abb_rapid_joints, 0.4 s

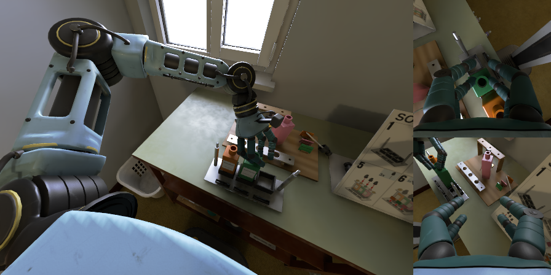R joints 7 53 37 125 -78 99 -111, 398 -305 251, 46 62 -64, 80 -59 0, 60, tips 19 -38 131, 19 38 131, -19 38 131, -19 -38 131. L joints 117 34 -114 106 -35 57 -157, 379 -11 163, -29 -54 -79, -88 47 0, 19, tips 19 18 131, 19 -17 131, -19 -18 131, -19 18 131. Torso joints 572. Base. Camera 122 33 508, 57 28 -77, 44 -90 0
T_ROB_R: MoveAbsJ [6.8,52.6,36.8,125.1,-78.1,99.4,-111.3], vmax, fine, tool0;
T_ROB_R: g_MoveTo 59.6;
T_ROB_R: Set_thumb [18.6,-38.1,130.8];
T_ROB_R: Set_index [18.6,37.7,131.2];
T_ROB_R: Set_middle [-18.6,37.7,131.2];
T_ROB_R: Set_ring [-18.6,-37.7,131.2];
T_ROB_L: MoveAbsJ [116.6,34.3,-113.8,106.2,-35.1,57.0,-157.3], vmax, fine, tool0;
T_ROB_L: g_MoveTo 18.7;
T_ROB_L: Set_thumb [18.6,17.6,131.0];
T_ROB_L: Set_index [18.6,-17.3,131.1];
T_ROB_L: Set_middle [-18.6,-17.7,131.2];
T_ROB_L: Set_ring [-18.6,18.1,131.2];
Set_torso [572.5];
Set_base [0.0,0.0,0.0];

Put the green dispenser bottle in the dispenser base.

T_ROB_R: MoveAbsJ [6.7,52.5,36.9,125.2,-78.2,99.4,-111.4], vmax, fine, tool0;
T_ROB_R: Set_thumb [18.6,-38.3,130.8];
T_ROB_R: Set_index [18.6,38.1,131.2];
T_ROB_R: Set_middle [-18.6,38.1,131.2];
T_ROB_R: Set_ring [-18.6,-38.1,131.2];
T_ROB_L: MoveAbsJ [114.7,34.9,-112.4,106.5,-37.2,57.3,-156.2], vmax, fine, tool0;
T_ROB_L: g_MoveTo 18.6;
T_ROB_L: Set_thumb [18.6,18.0,131.3];
T_ROB_L: Set_index [18.6,-17.4,130.7];
T_ROB_L: Set_middle [-18.6,-10.0,129.1];
T_ROB_L: Set_ring [-18.6,10.0,129.1];
Set_base [-0.1,0.1,0.0];
